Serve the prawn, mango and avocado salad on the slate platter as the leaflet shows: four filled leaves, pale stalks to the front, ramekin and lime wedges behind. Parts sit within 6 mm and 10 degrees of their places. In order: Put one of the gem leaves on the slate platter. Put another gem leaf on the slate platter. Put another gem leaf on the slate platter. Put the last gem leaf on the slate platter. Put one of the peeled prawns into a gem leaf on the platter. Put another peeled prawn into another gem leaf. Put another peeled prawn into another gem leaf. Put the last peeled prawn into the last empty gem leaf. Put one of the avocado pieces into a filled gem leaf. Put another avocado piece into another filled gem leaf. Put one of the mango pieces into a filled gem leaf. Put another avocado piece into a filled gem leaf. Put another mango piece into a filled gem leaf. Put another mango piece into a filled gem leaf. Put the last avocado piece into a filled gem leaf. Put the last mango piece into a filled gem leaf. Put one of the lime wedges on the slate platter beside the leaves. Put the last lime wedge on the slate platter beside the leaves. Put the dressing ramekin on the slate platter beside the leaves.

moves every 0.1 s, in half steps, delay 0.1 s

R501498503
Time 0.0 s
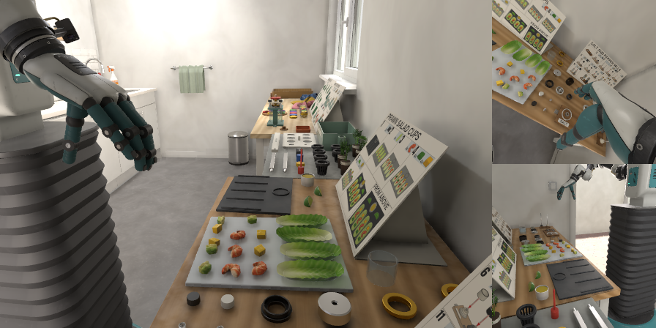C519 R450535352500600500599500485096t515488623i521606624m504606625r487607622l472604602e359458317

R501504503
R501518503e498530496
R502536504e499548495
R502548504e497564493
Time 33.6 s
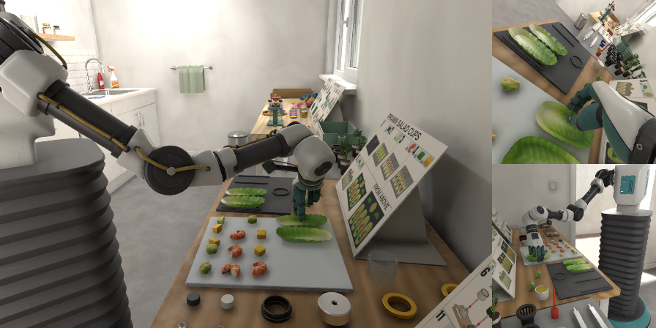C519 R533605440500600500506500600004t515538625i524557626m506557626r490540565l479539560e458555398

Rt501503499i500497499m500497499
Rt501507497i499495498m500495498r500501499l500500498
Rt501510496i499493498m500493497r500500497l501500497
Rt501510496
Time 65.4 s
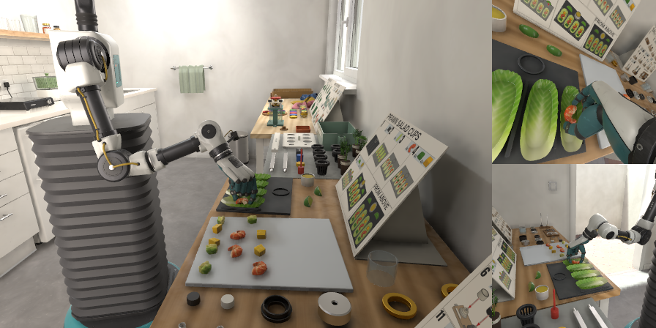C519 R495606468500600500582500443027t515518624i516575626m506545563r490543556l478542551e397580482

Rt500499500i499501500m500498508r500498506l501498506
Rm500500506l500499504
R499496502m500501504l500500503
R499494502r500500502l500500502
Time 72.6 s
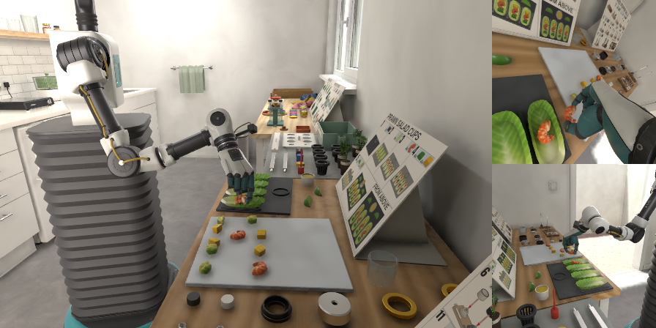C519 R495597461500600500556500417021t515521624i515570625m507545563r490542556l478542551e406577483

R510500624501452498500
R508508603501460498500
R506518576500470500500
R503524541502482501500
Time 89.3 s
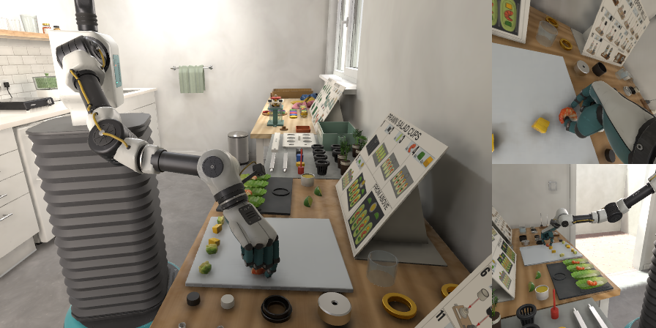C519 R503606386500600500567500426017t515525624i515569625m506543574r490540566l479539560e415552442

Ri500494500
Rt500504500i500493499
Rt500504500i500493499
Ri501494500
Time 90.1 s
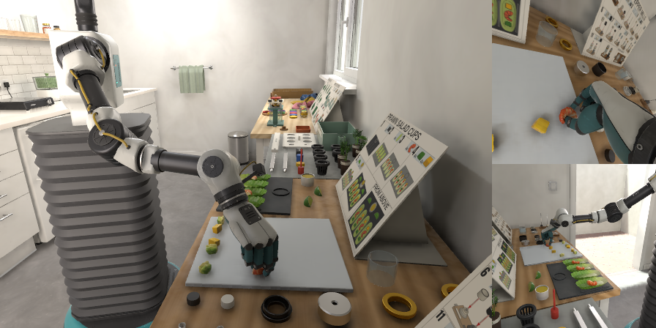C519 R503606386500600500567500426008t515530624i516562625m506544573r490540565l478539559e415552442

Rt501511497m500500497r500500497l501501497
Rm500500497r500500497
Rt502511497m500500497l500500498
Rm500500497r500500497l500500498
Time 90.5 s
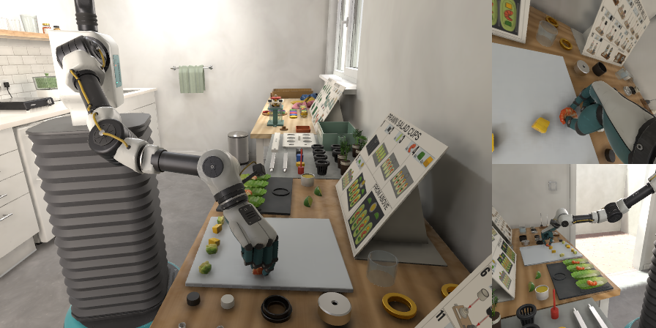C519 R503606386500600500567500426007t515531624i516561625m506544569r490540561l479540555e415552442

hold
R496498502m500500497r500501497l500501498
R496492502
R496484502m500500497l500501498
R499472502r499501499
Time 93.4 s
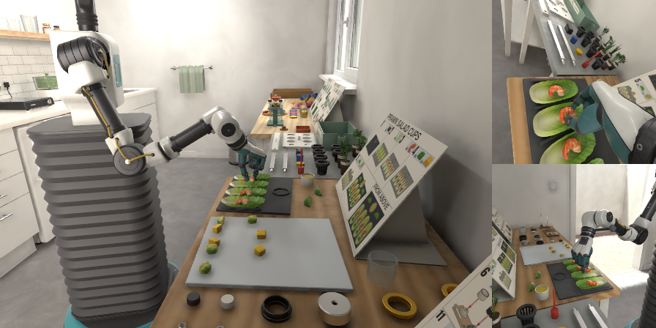C519 R502601501500600500579500561007t516531624i516561625m507545562r490543556l478542551e408577485

R497520501
R499512502
R499508502500500500500
hold
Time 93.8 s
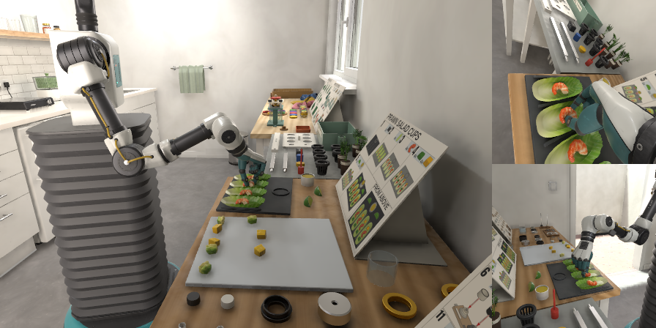C519 R501605501500600500579500561007t516531624i516561625m507545562r490543556l478542551e407577486

hold
hold
R498496499500496500500
R499496497500490500500
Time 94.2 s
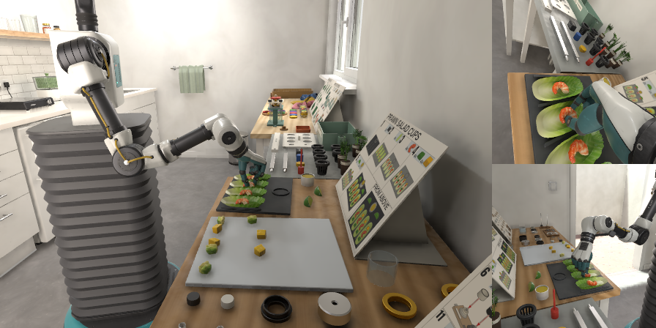C519 R501606501500600500579500561007t516531624i516561625m507545562r490543556l478542551e407577485

hold
hold
hold
Rt501509498i501492498
Rt500503499i500497499
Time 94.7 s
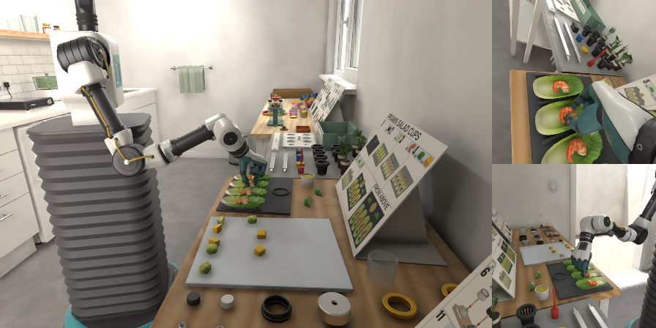C519 R502606500500600500577500564007t516531624i516562625m507545562r490543556l478542551e408576484

Rt500499500i500501500
Rt500496500i500503500
Rt500496500i500504500
hold
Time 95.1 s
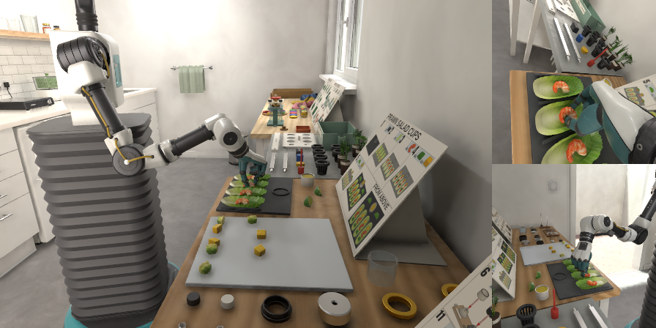C519 R502606500500600500577500564012t516528624i515565625m507545562r490543556l478542551e408576484

Ri500503500m500500502r500499502l500499501
Rm500498507r500498504l501498505
Rm500499509r500499503l500499503
Rm500498505r500497504l500499502
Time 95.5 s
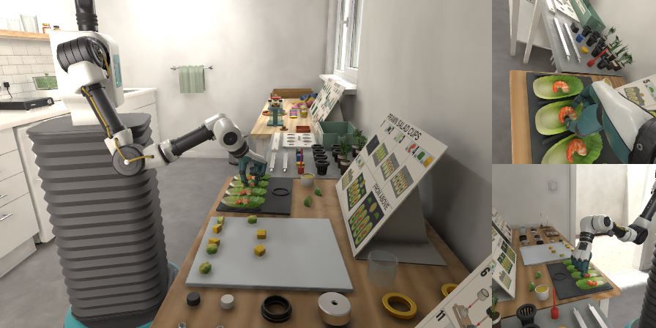C519 R502606500500600500577500564014t516527624i515568625m507543568r490541560l478540554e408576484

R499494502m500500502r500498503l500500502
R499488502m500500502
R499482502r500500502
R497476501m500500502r500500502l500500502
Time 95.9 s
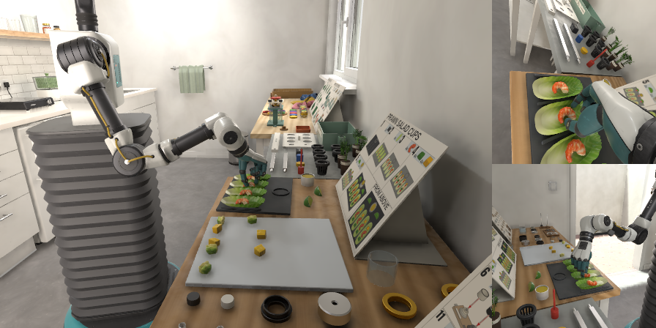C519 R502604500500600500577500564014t516527624i515568626m507543571r490539563l478540556e408576484

R497468498t500499500m500500502
R497458475500506500500r500500502
R497456447500514500500m500501502l501500501
R495470415500522500500r500501501
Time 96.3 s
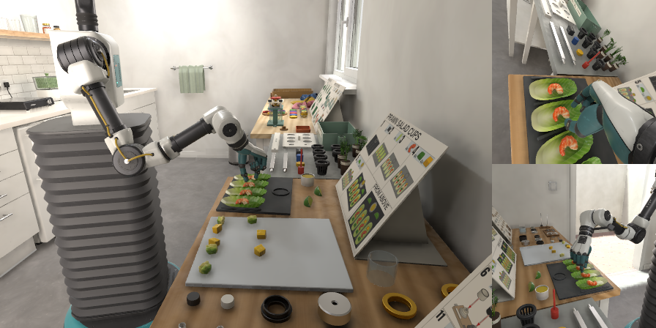C519 R502597495500600500579500561015t515526624i515568626m507543573r490539565l478540558e409575478

R495486395500528500500r500501501
R496494386500532500500l500499501
R495496383500532500500
R496496386500532500500
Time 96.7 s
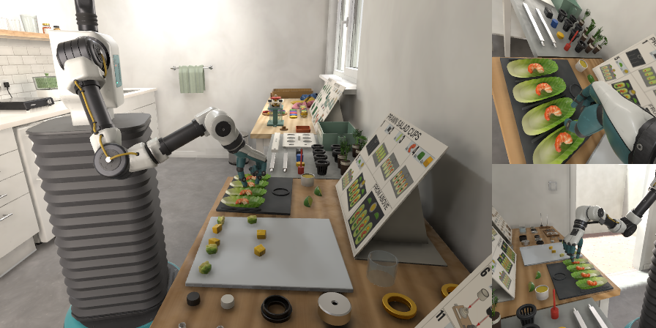C519 R501596472500600500590500543015t515526624i515568626m507544574r490540566l478539559e404569457

R496496386500530500500
R496496386500530500500
R497498389498530499500
R496498405498526499500
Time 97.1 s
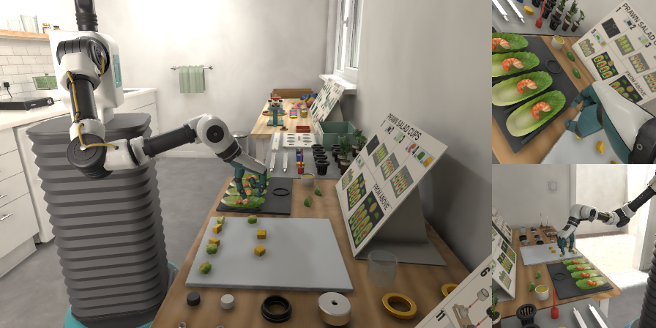C519 R501596449500600500597500522015t515526624i515568626m507544574r490540566l478539559e398558440

R496496425498520499500
R498496457500512500500
R498496485500506500500
hold
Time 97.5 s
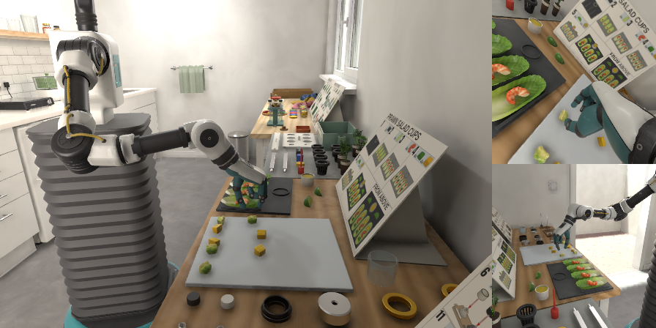C519 R500596438500600501599500513015t515526624i515568626m507544574r490540566l478539559e396553434

hold
hold
R499498502
R499500502t500497500i500503500
R501512503
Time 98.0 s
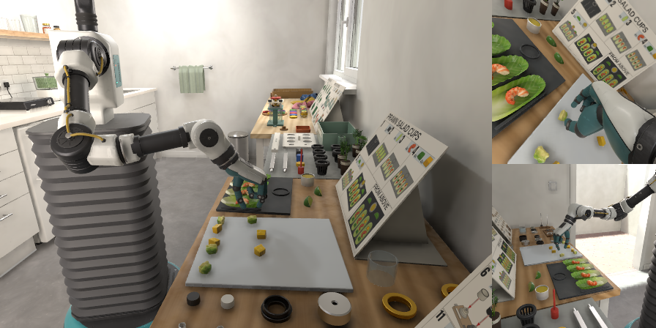C519 R500596438500600500599500512015t515526624i515568626m507544574r490540566l478539559e396553434

R502524501500502500500
R500532500
R499534502
R499526502
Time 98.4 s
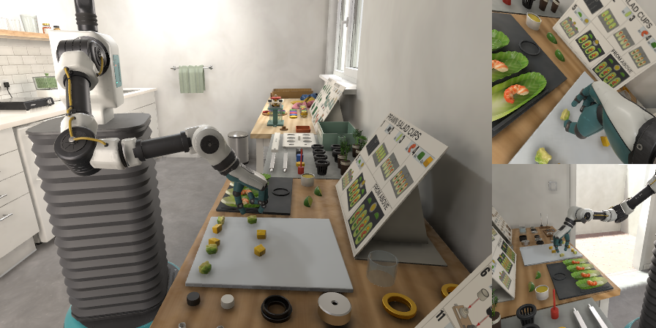C519 R501601438500600501599500512020t515523624i515571626m507544574r490540566l478539559e397557438

R499518502
hold
hold
hold
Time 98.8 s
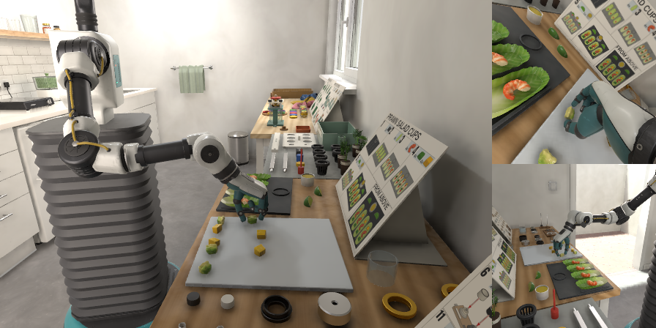C519 R501605438500600500599500512020t515523624i515571626m507544574r490540566l478539559e397558439

Rt500505500i500495500
hold
Rt500505500i500495500
Rt500504500i500494500
Rt500503500i500495500
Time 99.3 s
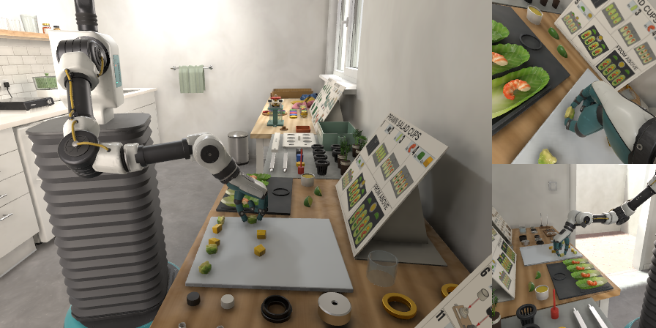C519 R501605438500600500599500512013t515527624i516566626m507544574r490540566l478539559e397558439

Rt499500500i500498499
Rt500505499i500495498m500500499r500500499
Rt500509497i501491497m500500497r500500497l501500497
Rt501512497i501490497
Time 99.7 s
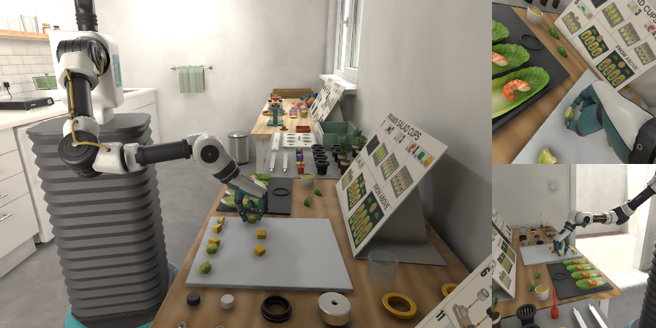C519 R501605438500600500599500512011t515528624i515564625m507544574r490540565l478539559e397558439

Rm500500497r500500497
Ri502489497m500500497r500500497l501501498
Rm500500497l501501498
Rm500500497r500500497l500501498
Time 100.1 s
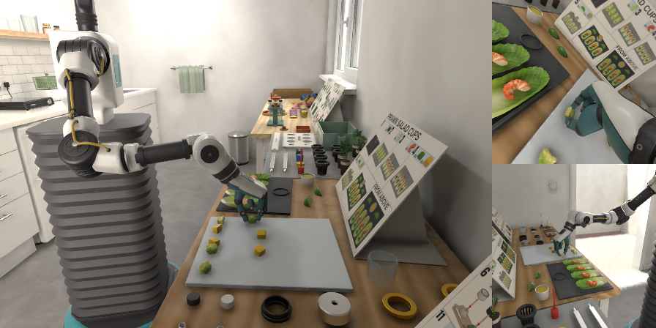C519 R501605438500600500599500512009t515529624i516563625m507544569r490540561l479540555e397558439

hold
R498492503m500500497r500501497l500500498
R498486503
R499476502i501490497m500500497r500501498l500501498
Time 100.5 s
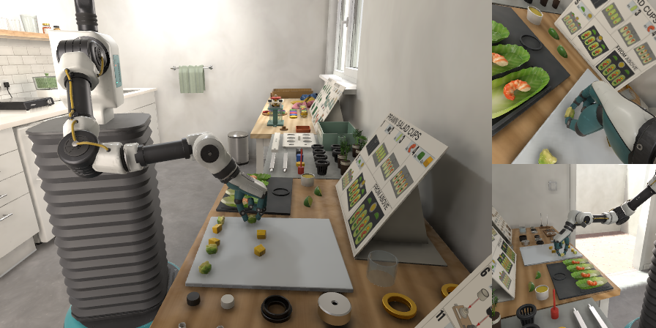C519 R501604438500600500599500512009t515529624i516563625m507544566r490541558l479540553e396558439

R499470502
R496464519500490500500m500501497r500501499
R492462549500472500500
R489468582500454500500
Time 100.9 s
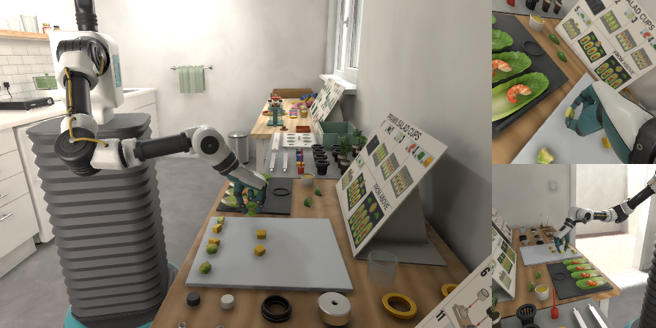C519 R500598442500600500598500520010t515529624i515563625m507545563r490541557l478541552e396555436

R485482607500440500500r499501499l500500499
R481494621500432500500
R482496624500430500500
R482496624500430500500
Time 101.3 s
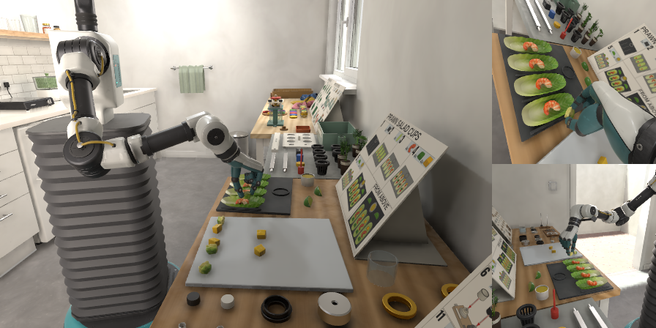C519 R497596465500600500580500560010t515529624i515563625m507545563r490542556l478541551e400561444

R483496625500428500500
R481496626502428501500
R482496624502430501500
R484504609500438500500
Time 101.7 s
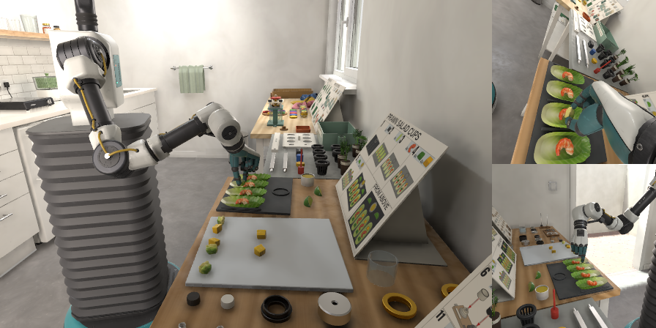C519 R493596490500600500541500591010t515529624i515563625m507545563r490542556l478541551e410569463

R488514586500450500500
R492522553499468502500
R495524525
R496524507
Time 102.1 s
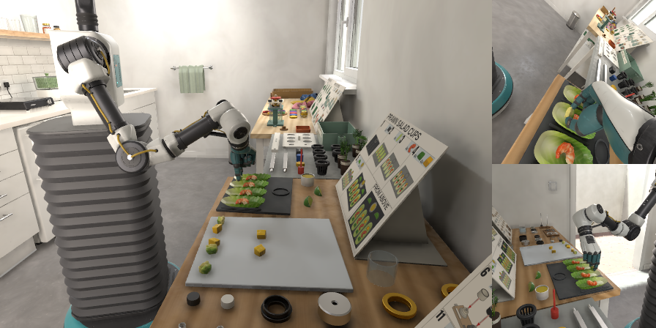C519 R492600502500600500517500599010t515529624i515563625m507545563r490542556l478541551e415572477

R497522501
R497516501
R499512502
R499506502
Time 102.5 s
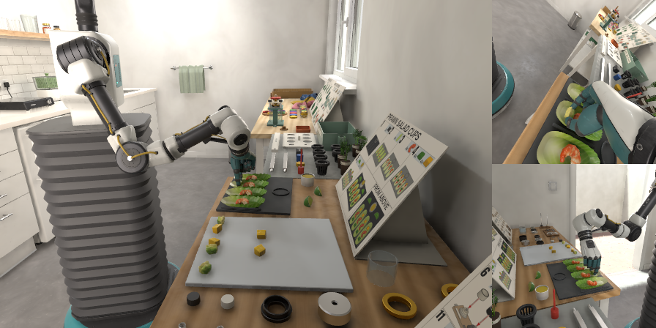C519 R491605502499600500517500599010t515529624i515563625m507545563r490542556l478541551e414573478

hold
hold
Rt501505499i501495499
Rt500499500i500499500
R497496501t500498500i500502500
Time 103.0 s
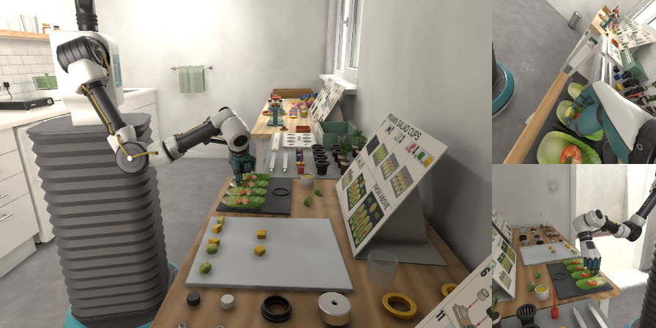C519 R491605502500600500517500598010t515529624i515563625m507545563r490542556l478541551e414573478

Rt500496500i500504500
hold
hold
Rt500496500i500503500
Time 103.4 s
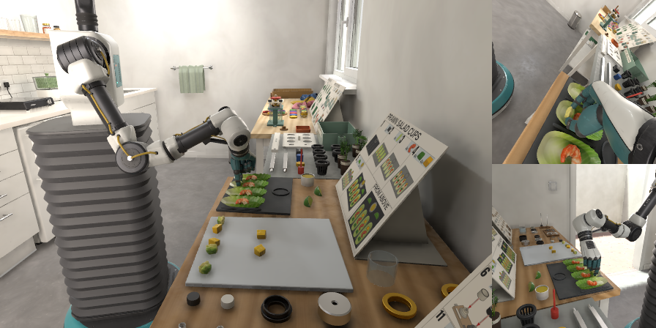C519 R491604502500600500517500598011t515528623i516564625m507545563r490542556l478541551e414573478

Rt500495501
R499496502i499504501
R499492502t500494501
R497482501i499505501
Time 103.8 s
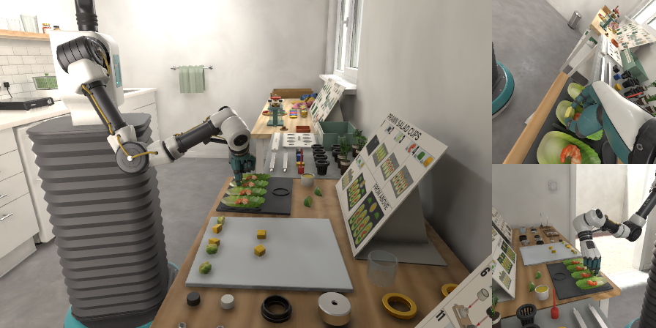C519 R491604502500600500517500598014t515527624i515565625m507545563r490542556l478541551e414573478

R497472501t500495501
R498464487501504498500t500498500i500502500m500500501
R500460461501510498500t500502500i500499500m500499505r500498503l500499501
R502466427500520500500i500499500m500498507r500498506l501498505
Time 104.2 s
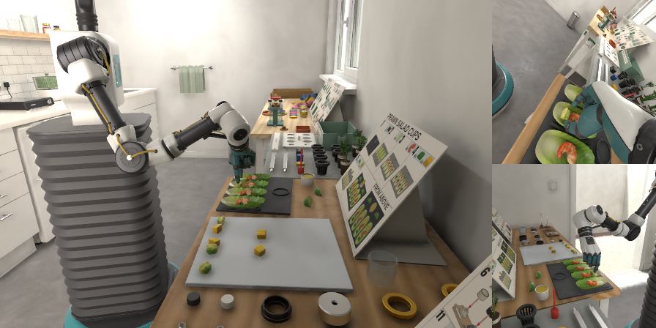C519 R492598499500600500520500598019t515523624i515569625m507545564r490542557l478541551e414571473

R505480403500526500500m499498508r500499505l501499504
R506492389500530500500m499498504r500500503l501499503
R505496386500530500500m500499503r500500502l501499503
R505496386500530500500m500500502
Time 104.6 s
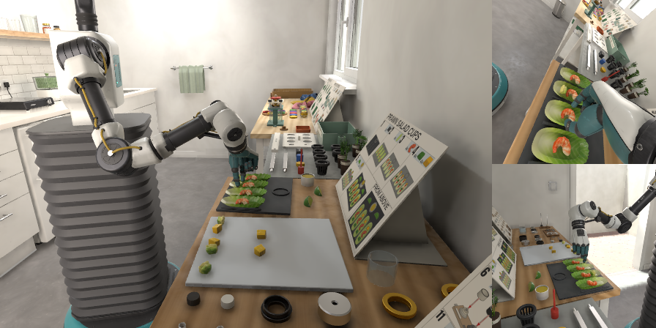C519 R493596477500600500539500592016t515525624i515569625m506542571r490540562l479539556e409563452

R505496386500530500500r500500502
R505496394500528500500r500500502l500500502
R506496413501524498500m500501501r500500502
R503496441500518500500r500500502
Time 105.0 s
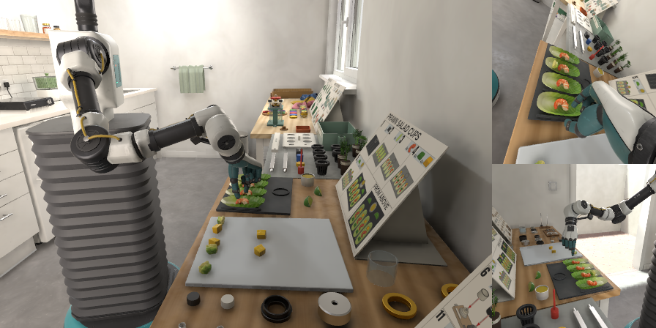C519 R494596456500600500556500583016t515525624i515569625m506542573r490540565l479539559e404553437

R500496472m500501501l500500501
R499498495498502499500m500501501
hold
hold
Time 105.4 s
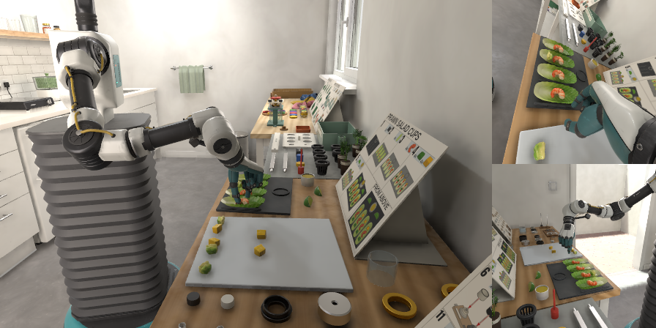C519 R495596452500600500559500580016t515525624i515569625m507543574r490540566l478539559e403551435

hold
B499496498
B498489495
B496481491
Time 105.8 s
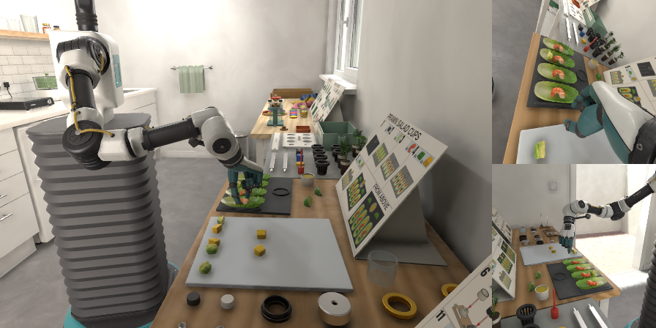C519 R494596450500600500560500580016t515525624i515569625m507543574r490540566l478539559e402551433

B494473488
B493467485
B492463483
B491459481
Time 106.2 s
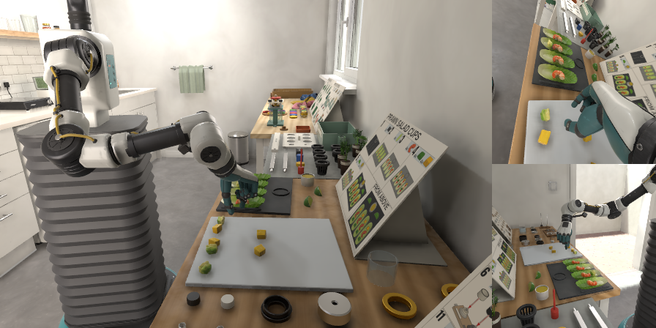C519 R489596430500600500563500577016t515525624i515569625m507543574r490540566l478539559e397551418

B491458481
B491458481
B491460482
B492464483
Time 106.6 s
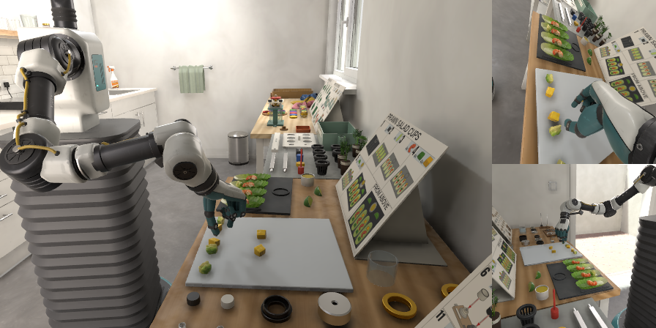C519 R481596405500600500567500574016t515525624i515569625m507543574r490540566l478539559e388551398

B493469485
B495475488
B496481492
B498489495
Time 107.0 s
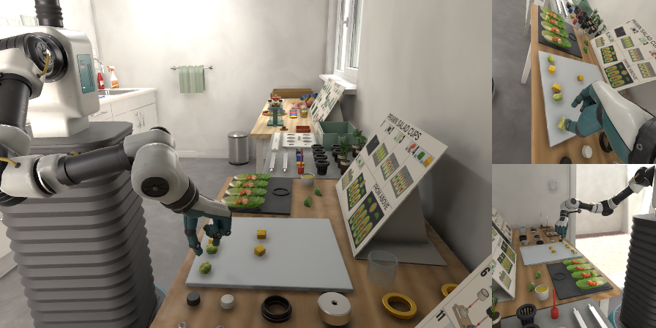C519 R475596390500600500570500571016t515525624i515569625m507543574r490540566l478539559e382551386

hold
hold
hold
hold
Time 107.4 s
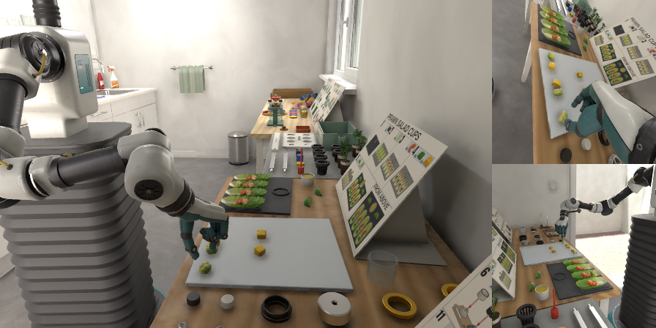C519 R475596389500600500570500571016t515525624i515569625m507543574r490540566l478539559e382551385

hold
hold
hold
hold
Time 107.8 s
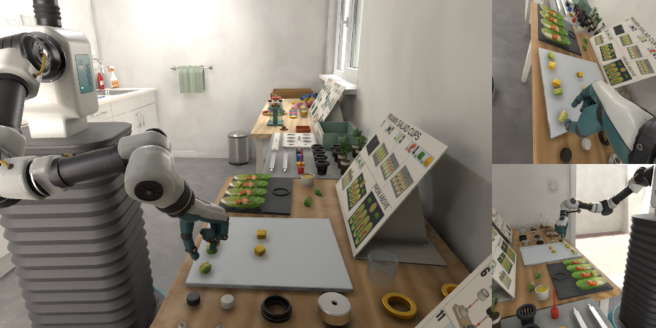C519 R475596388500600500570500571016t515525624i515569625m507543574r490540566l478539559e382551385

R499508502t500498500i500502500
R498522499500502500500
R498532499i500502500
R498534499
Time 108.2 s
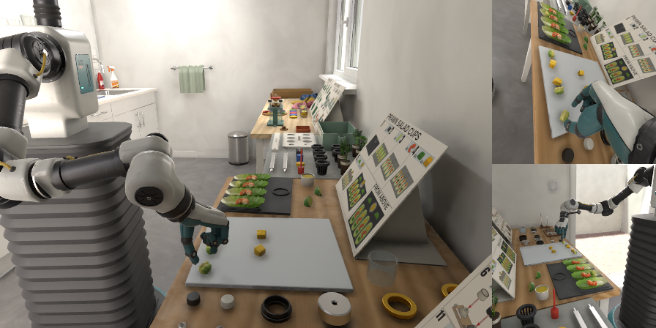C519 R475600388500600500571500570019t515523624i515570625m507544574r490540566l478539559e382553387

R499526502
R499516502
hold
hold
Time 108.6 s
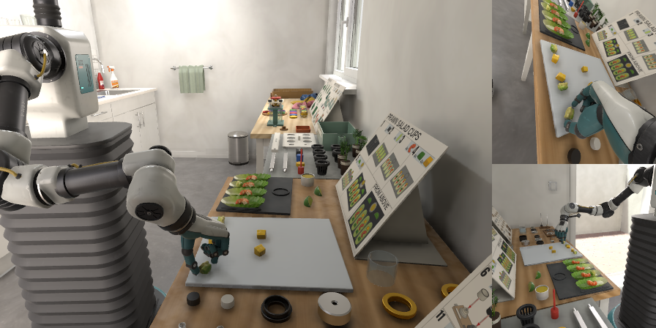C519 R475605388500600500571500570020t515523624i515571625m507544574r490540566l478539559e382555389

hold
Rt500505500i500495500
hold
Rt500505500i500495500
Rt500504500i500494500
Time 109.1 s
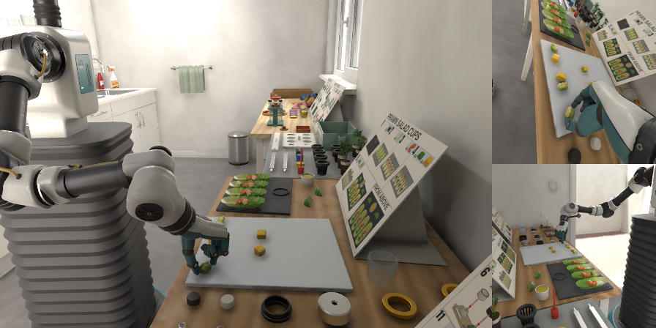C519 R475605388500600500571500570013t515527624i515566626m507544574r490540566l478539559e382555389

Rt500504500i500495500
Rt500499500i500498500
Rt500504499i501495498
Rt501509498i502491497m500500497r500500497l501501498
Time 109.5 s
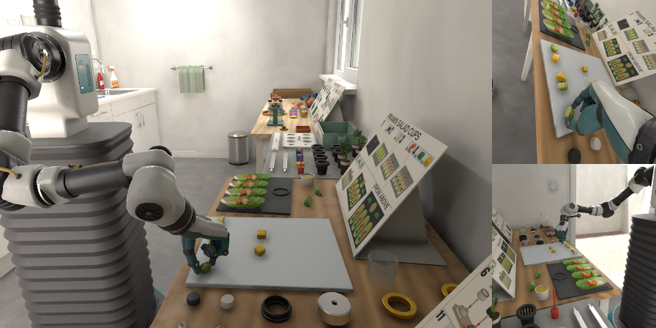C519 R475605388500600500571500570012t515527624i515564626m507544574r490540566l478539559e382555389

Rt501512497i502490497l501501497
Rm500500497
Rt501512497i501490497m500500497r500500497l501500497
Ri501489497m500500497
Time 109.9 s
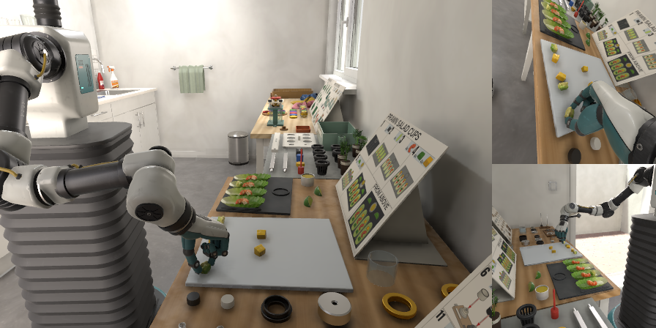C519 R475605388500600500571500570009t515530624i516563625m507544570r490540563l479539556e382555389

Rm500500497r500500497l500500498
Rm500500497r500501497l500500498
hold
Rm500500497r500501497l500501498
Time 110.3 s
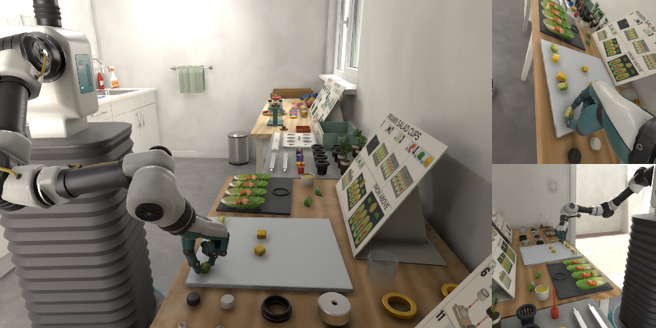C519 R475605388500600500571500570009t515530624i515563625m507544567r490541559l479539554e382555389

R499490502
R498480503m500500497r500501498l500501498
R499472502
R499466509
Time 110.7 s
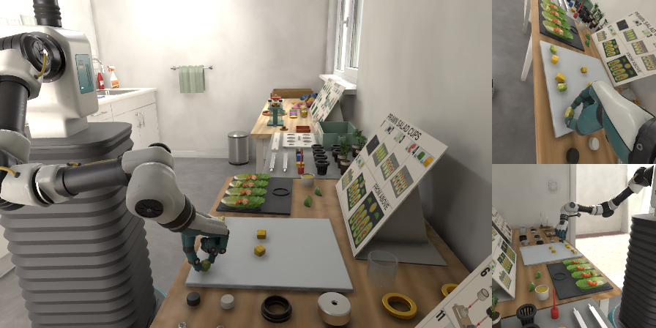C519 R475602388500600500571500570009t515530624i515563625m507544564r490542557l478541551e382554387

R505462535500492500500m500501499r500501499l500501499
R509462571500484500500
R512474605500478500500
R515488623500474500500
